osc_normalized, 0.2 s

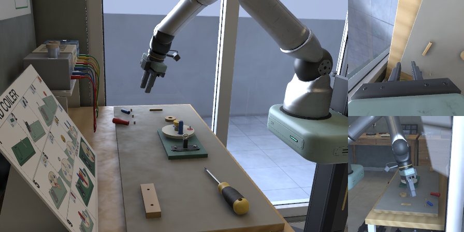R 541 -307 101, 28 -17 -94, -38 88 -27, 28. Base. Camera 705 972 429, -20 -92 -32, -98 20 3

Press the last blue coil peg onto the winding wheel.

[0.042, 0.030, -0.017, 0.026, 0.086, 0.200, 0.50, 0.000, 0.000, 0.000]
